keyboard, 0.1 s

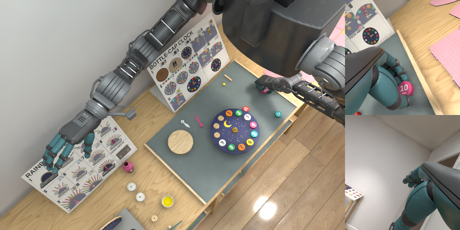R -329 790 233, -40 67 -62, -44 -74 -52, 96, tips 15 -12 123, 21 106 124, 4 106 125, -13 107 122. L 351 1413 764, 0 100 0, 73 -1 -69, 28, tips 15 -24 125, 24 -67 125, 7 -67 125, -10 -40 66. Base. Camera 1439, -7 91 41, 100 8 0

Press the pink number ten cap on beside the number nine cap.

L> x18 thumb 2 -12 -5 index 0 6 -1 middle 0 6 -1 ring 0 1 -1
